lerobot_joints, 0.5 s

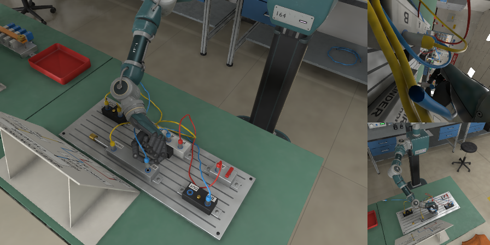R joints 87 32 -125 54 26 41 -4, 747 -105 83, 82 33 -47, -34 94 7, 2, tips 18 34 106, 18 57 108, 6 45 62, -10 43 55, -22 42 51. Torso joints 669. Base. Camera 1082 217 782, -56 -35 -75, -56 83 3
{"j1.pos": 86.8, "j2.pos": 31.8, "j3.pos": -124.9, "j4.pos": 54.4, "j5.pos": 26.1, "j6.pos": 41.1, "j7.pos": -3.9, "grip.pos": 2, "thumb_x.pos": 17.6, "thumb_y.pos": 33.8, "thumb_z.pos": 106.3, "index_x.pos": 18.4, "index_y.pos": 57.2, "index_z.pos": 108.2, "middle_x.pos": 6.2, "middle_y.pos": 45.1, "middle_z.pos": 62.5, "ring_x.pos": -9.9, "ring_y.pos": 43.3, "ring_z.pos": 55.4, "little_x.pos": -22.3, "little_y.pos": 42.2, "little_z.pos": 50.9, "t1.pos": 668.6, "forward.pos": 0.0, "left.pos": 0.0, "turn_left.pos": 0.0}

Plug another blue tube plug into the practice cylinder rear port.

{"j1.pos": 87.4, "j2.pos": 32.2, "j3.pos": -125.0, "j4.pos": 55.1, "j5.pos": 25.9, "j6.pos": 40.9, "j7.pos": -3.6, "grip.pos": 0, "thumb_x.pos": 18.3, "thumb_y.pos": 38.9, "thumb_z.pos": 104.3, "index_x.pos": 19.4, "index_y.pos": 51.1, "index_z.pos": 105.0, "middle_x.pos": 6.2, "middle_y.pos": 45.1, "middle_z.pos": 62.6, "ring_x.pos": -10.0, "ring_y.pos": 43.5, "ring_z.pos": 55.1, "little_x.pos": -22.0, "little_y.pos": 42.2, "little_z.pos": 51.1, "t1.pos": 668.6, "forward.pos": 0.0, "left.pos": 0.0, "turn_left.pos": 0.0}
